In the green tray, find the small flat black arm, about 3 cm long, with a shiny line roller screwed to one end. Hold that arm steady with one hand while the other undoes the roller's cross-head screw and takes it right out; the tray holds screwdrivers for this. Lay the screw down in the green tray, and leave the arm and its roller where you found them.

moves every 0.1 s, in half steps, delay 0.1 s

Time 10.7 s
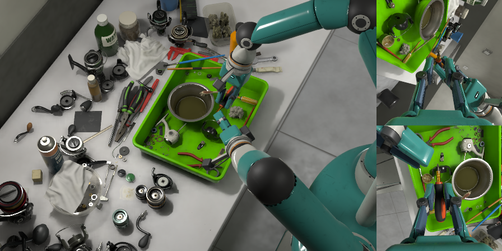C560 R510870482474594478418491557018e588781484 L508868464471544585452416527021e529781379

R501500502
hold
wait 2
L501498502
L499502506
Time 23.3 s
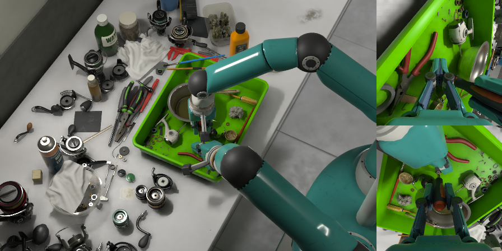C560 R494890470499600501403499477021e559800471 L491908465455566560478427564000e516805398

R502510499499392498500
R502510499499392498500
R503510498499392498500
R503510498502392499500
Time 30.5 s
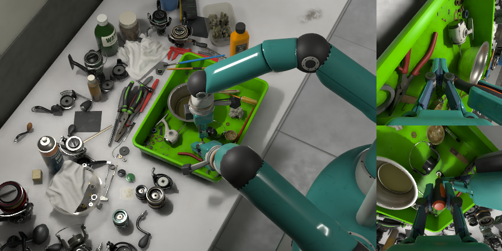C560 R494889470500600501529501404021e559800470 L490908465455566560478427564000e516805398

R502504499499390498500
R502504499499390498500
R503504500499390498500
R503504500499390498500
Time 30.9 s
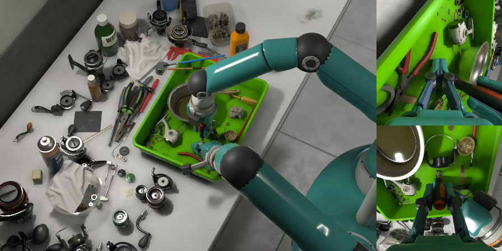C560 R495889470500600500590500456021e559800471 L490908465455566560478427564000e516805398

R503504500500392500500
R503504500500392500500
R503504500499390498500
R501504502499390498500
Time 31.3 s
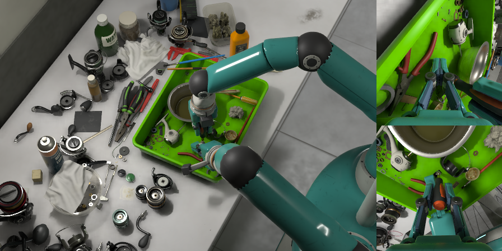C560 R495889470499600501594501535021e560799471 L490908465455566560478427564000e516805398

R501504502499390498500
R500504500499390498500
R500504500499398498500
R500504500499436498500
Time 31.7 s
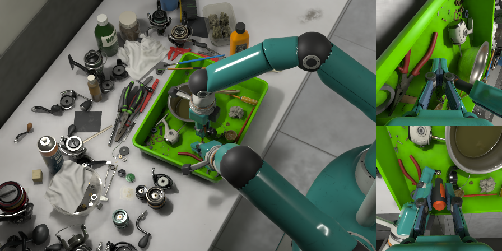C560 R495889470500600500539500592021e560800471 L490908465455566560478427564000e516805398

hold
hold
R502504499500498500500
hold
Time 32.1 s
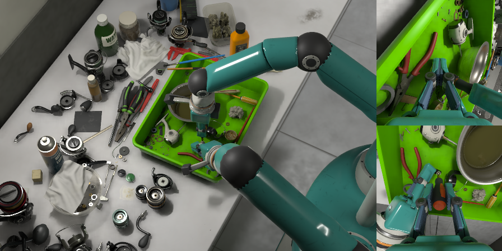C560 R495889470500600500522500598021e560800471 L490908465455566560478427564000e516805398

hold
R502498499
R502492499499506498500
R500490500500544500500
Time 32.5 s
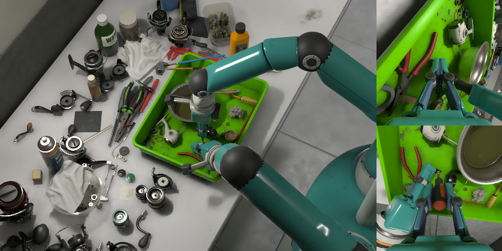C560 R495889470500600500522500598021e560800471 L490908465455566560478427564000e516805398

R500494500500586500500
R502498499500602500500
R502498499500606500500
R499498498500606500500
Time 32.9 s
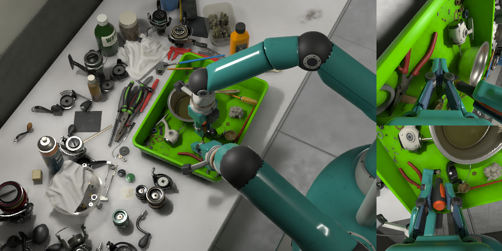C560 R495888470500600500576500566021e560799471 L490908465455566560478427564000e516805398

R499498498500606500500
R499498498500608500500
R499498498500608500500
R499498498502606499500
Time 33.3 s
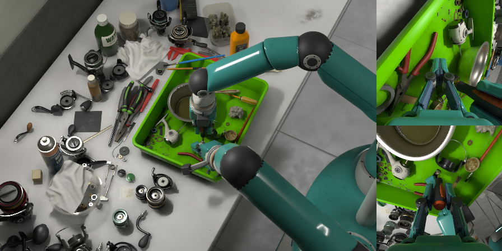C560 R495888470500600500599500489021e560799471 L490908465455566560478427564000e516805398

R499498498502606499500
R499498498500606500500
R499500498500606500500
R498500501500608500500
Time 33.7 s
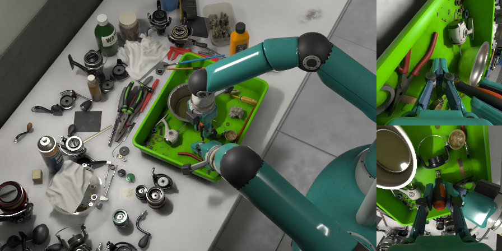C560 R495888469500600500569500427021e560799470 L490908465455566560478427564000e516805398

R498498501500608500500
R498498501500606500500
R498498501500606500500
R498498501500608500500
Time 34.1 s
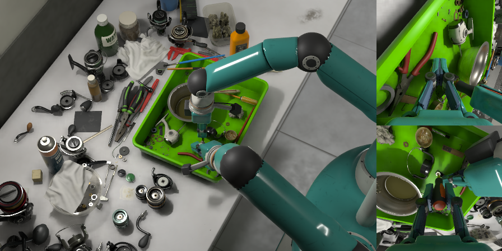C560 R495888469500600500494500400021e560800470 L490908465455566560478427564000e516805398

R498498501500608500500
R498498501500606500500
R500498503502606499500
R500498503502608499500
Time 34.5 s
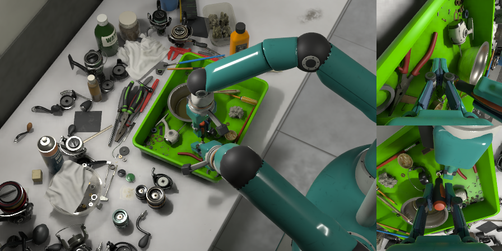C560 R494889470500600500417500445021e560800471 L490908465455566560478427564000e516805398

R500500503500608500500
R501500502501606502500
R501498502501606502500
R501496502500606500500
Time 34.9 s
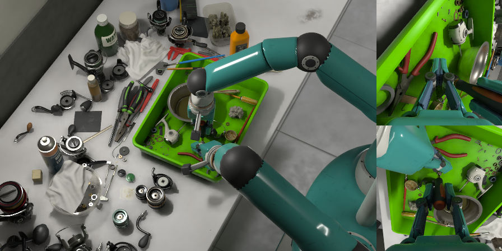C560 R494889470500600500401500513021e559800471 L490908465455566560478427564000e516805398

R501498502500606500500
R501500502500608500500
R502500499500600500500
R502504499500562500500
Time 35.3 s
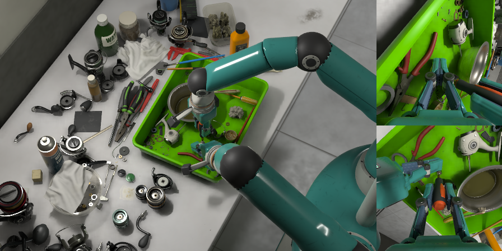C560 R495889470500600500442500581021e560800471 L490908465455566560478427564000e516805398

R500508500500514500500
R498506501500458500500
R498506501500414500500
R497506500500394500500
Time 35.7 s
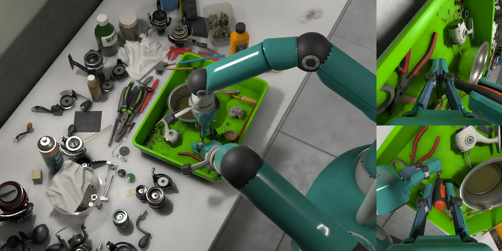C560 R495889470500600500453500588021e559800471 L490908465455566560478427564000e516805398

R497506500500390500500
R499506498500390500500
R499506498500390500500
R499506498500390500500
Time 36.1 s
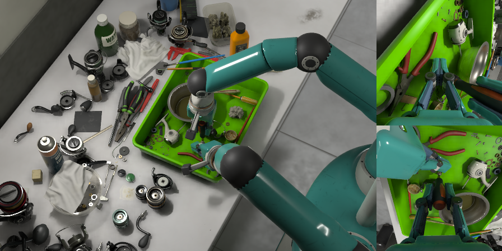C560 R495889470500600500402500518021e559800471 L490908465455566560478427564000e516805398

R498506497497392500500
R499506496497392500500
R500506497500390500500
R500506497500390500500
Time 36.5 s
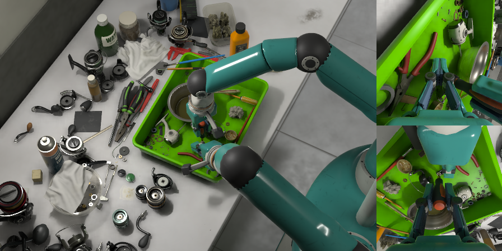C560 R494889470500600500414500450021e559800471 L490908465455566560478427564000e516805398

R500506497499390498500
R500506497499390498500
R500506497499390498500
R502506496497390500500
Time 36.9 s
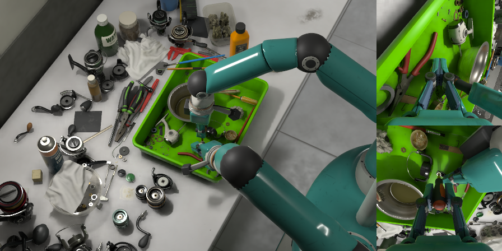C560 R494889470500600501488501401021e559800470 L490908465455566560478427564000e516805398

R503506498497390500500
R503506498499392498500
R502506499499392498500
R503506500499390498500
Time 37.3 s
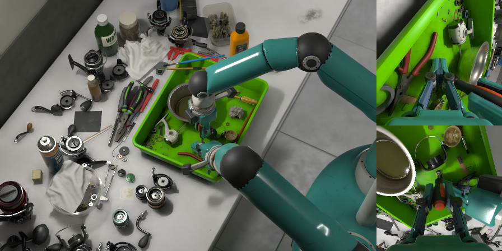C560 R495889470499600501564501423021e560800470 L490908465455566560478427564000e516805398

R503506500499390498500
R503506500499390498500
R503506500499390498500
R503506500499392498500
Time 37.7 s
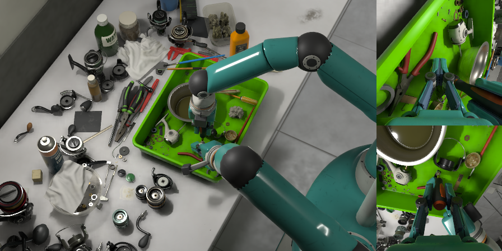C560 R495889470499600500600501495021e560800471 L490908465455566560478427564000e516805398

R503506500499392498500
R501506502499390498500
R501506502499390498500
R500506500499390498500
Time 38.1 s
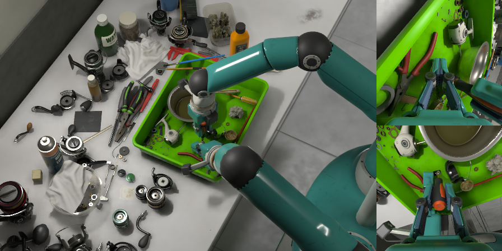C560 R495889470500600500572500569021e560800471 L490908465455566560478427564000e516805398

R500506500499398498500
R502506499499436498500
R502506499500476500500
hold
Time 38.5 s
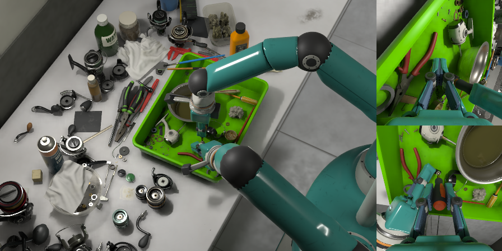C560 R495889471499600501522500597021e560800471 L490908465455566560478427564000e516805398

R502506499499498498500
R502504499
R502498499
R502492499499506498500
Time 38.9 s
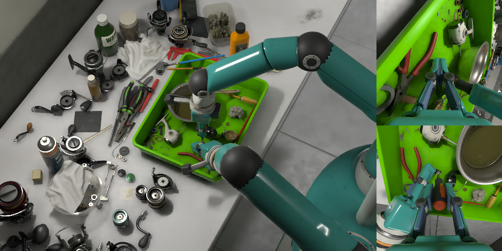C560 R495889470499600501522500598021e560800471 L490908465455566560478427564000e516805398

R502490499499544498500
R502492499500584500500
R502496499502602499500
R499498498502606499500
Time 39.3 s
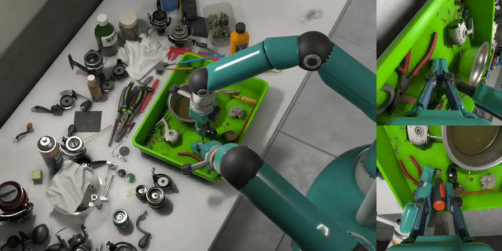C560 R495888470500600500552500585021e560799471 L490908465455566560478427564000e516805398

R499500498500608500500
R502500499500608500500
R502498499500606500500
R499498498500606500500
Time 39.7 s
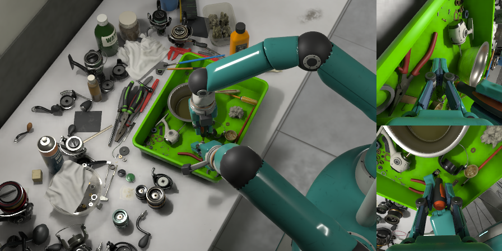C560 R495888470501600500600500510021e560799471 L490908465455566560478427564000e516805398

R499498498500606500500
R499498498500606500500
R499498498500608500500
R497498500500608500500
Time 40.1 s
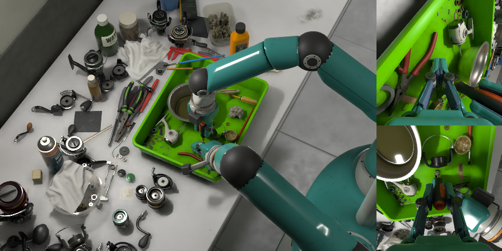C560 R495888469500600499576499435021e560799471 L490908465455566560478427564000e516805398

R497498500502606499500
R497500500502606499500
R497500500500608500500
R498498501500608500500
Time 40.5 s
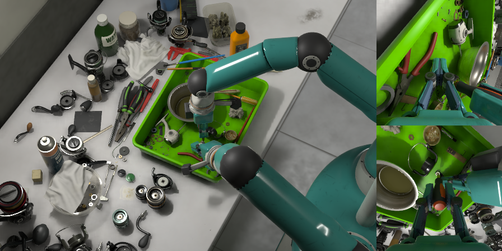C560 R495888469500600500504500400021e560799470 L490908465455566560478427564000e516805398

R500498503500606500500
R498498501501606502500
R498498501501606502500
R498498501500606500500
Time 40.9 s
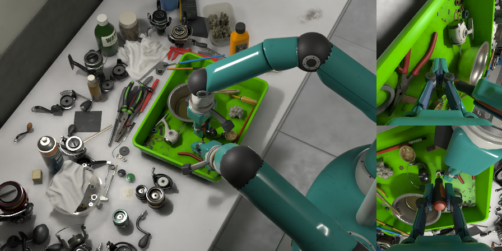C560 R494888470499600500437500422021e560799470 L490908465455566560478427564000e516805398

R500498503500608500500
R501498502500608500500
R501498502500606500500
R501500502500606500500
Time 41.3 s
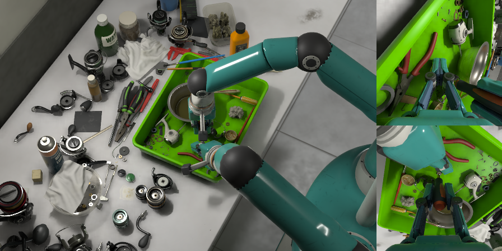C560 R494888470500600500400500493021e560800471 L490908465455566560478427564000e516805398

R501500502500608500500
R501498502500608500500
R501498502500606500500
R501498502501598502500
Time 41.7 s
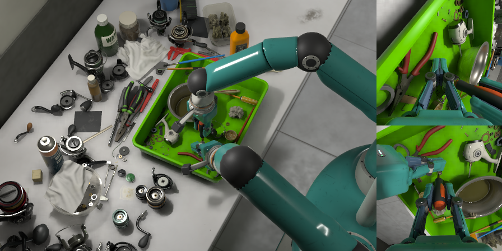C560 R495889470500600500434500575021e560800471 L490908465455566560478427564000e516805398

R501504502500562500500
R500508500500514500500
R500506500500458500500
R499506498500414500500
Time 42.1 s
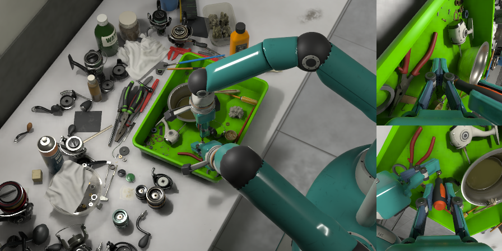C560 R495889470500600500460500592021e560800471 L490908465455566560478427564000e516805398

R499506498500396500500
R499506498500390500500
R499506498499390498500
R498506497499390498500
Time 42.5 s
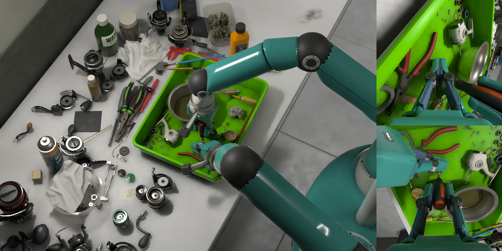C560 R495889470499600501407499538021e560800471 L490908465455566560478427564000e516805398

R499506496500390500500
R500506497500390500500
R500504497499392498500
R500506497499392498500
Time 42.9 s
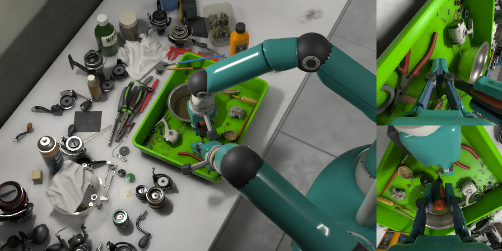C560 R494889470499600501409500458021e559800471 L490908465455566560478427564000e516805398

R500506497497390500500
R501506494497390500500
R502506496499390498500
R502506496499390498500
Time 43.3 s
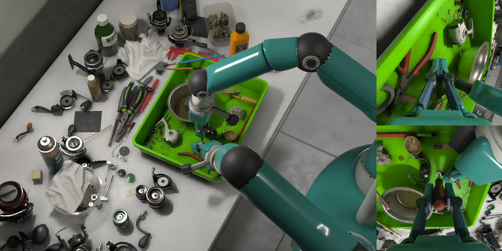C560 R494889470499600500468500405021e560800471 L490908465455566560478427564000e516805398

R503504498497390500500
R503504498497390500500
R504506499499392498500
R502504499499392498500
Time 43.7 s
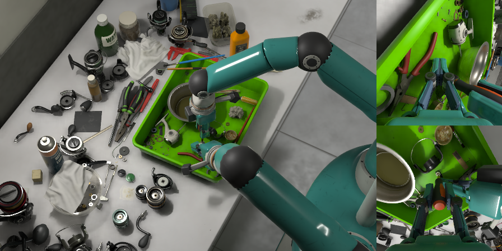C560 R495889470499600500548500412021e560799471 L490908465455566560478427564000e516805398

R502504499499390498500
R503504500499390498500
R503504500499390498500
R503504500499390498500
